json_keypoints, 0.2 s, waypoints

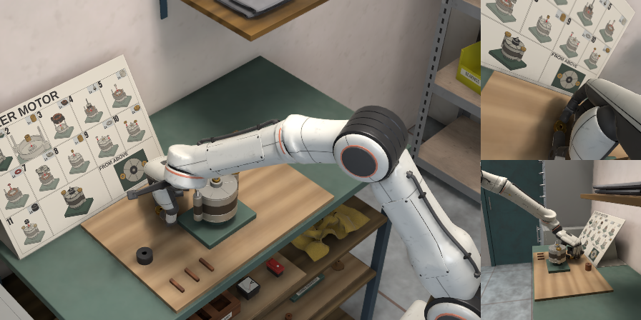R 753 48 13, 1 -2 -100, 87 -50 2, 7, tips 24 46 154, 25 86 156, 9 62 94, -14 58 84, -30 58 76. Camera -165 944 1325, 46 -59 -67, -78 -63 2
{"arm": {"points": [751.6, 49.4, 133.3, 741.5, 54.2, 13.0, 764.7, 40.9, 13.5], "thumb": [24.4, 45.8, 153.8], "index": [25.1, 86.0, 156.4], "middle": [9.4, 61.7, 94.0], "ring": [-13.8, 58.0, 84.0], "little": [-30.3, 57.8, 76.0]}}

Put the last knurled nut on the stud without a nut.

{"arm": {"points": [752.3, 49.0, 143.2, 745.2, 52.1, 23.1, 762.5, 42.2, 23.4], "thumb": [25.0, 51.4, 151.7], "index": [26.2, 79.1, 153.6], "middle": [9.4, 62.7, 90.0], "ring": [-13.8, 59.0, 80.0], "little": [-30.3, 58.8, 73.0]}}
